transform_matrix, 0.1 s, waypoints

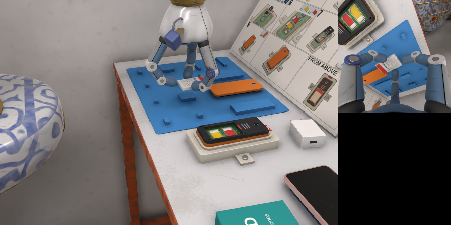R 450 -32 61, -1 1 -100, -40 92 1, 36, tips 0 -27 133, 21 12 132, -22 14 133. Camera 228 -538 337, 30 80 -52, 93 -36 -1
matrix: -0.916 -0.402 -0.008 0.450 -0.402 0.916 0.005 -0.032 0.005 0.008 -1.000 0.061; gripper: 0.036; thumb: 0.000 -0.027 0.133; index: 0.021 0.012 0.132; middle: -0.022 0.014 0.133

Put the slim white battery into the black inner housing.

matrix: -0.901 -0.435 -0.004 0.450 -0.435 0.901 -0.002 -0.083 0.005 0.000 -1.000 0.059; gripper: 0.021; thumb: 0.000 -0.025 0.132; index: 0.021 0.012 0.131; middle: -0.020 0.011 0.132
